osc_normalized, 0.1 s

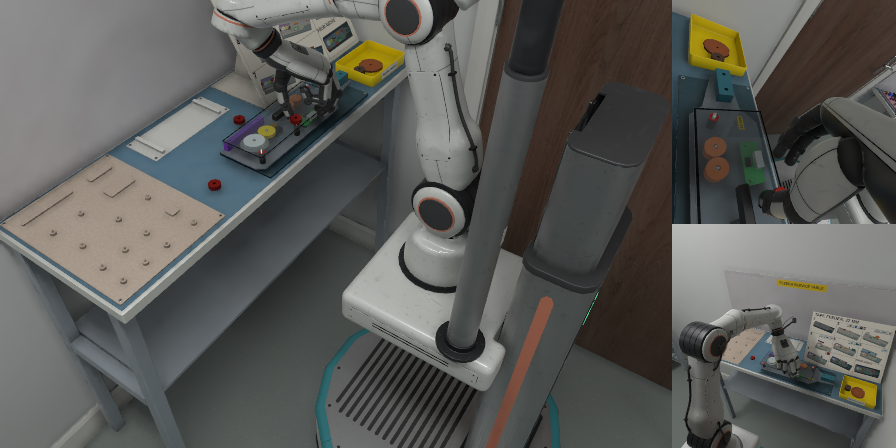R 487 -128 72, -1 0 -100, -65 -76 0, 49, tips 26 27 178, 34 97 178, 9 97 177, -14 57 94, -30 55 85. Base. Camera -232 810 872, 40 -59 -70, -83 -56 0

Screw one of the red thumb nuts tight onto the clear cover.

[-0.021, -0.066, -0.001, -0.006, -0.013, 0.155, 0.41, -0.004, 0.010, 0.001, 0.000, 0.000, 0.000, 0.000, 0.000, 0.000, 0.000, 0.000, 0.000, 0.000, 0.000, 0.000, 0.000, 0.000, 0.000]
